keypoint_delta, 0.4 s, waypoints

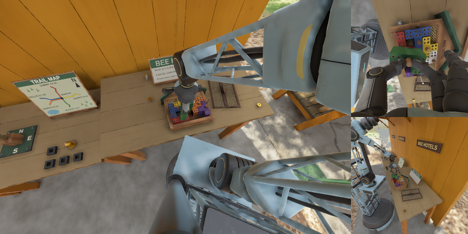R 47 540 323, 1 100 6, -5 -6 100, 9, tips 0 -19 174, 30 94 177, 0 14 176, -30 94 176. Base. Camera 760, 0 91 41, 100 0 0

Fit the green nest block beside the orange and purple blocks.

R538508500501500513485501490t500522489i500500500m500467482r500500500 B500500500
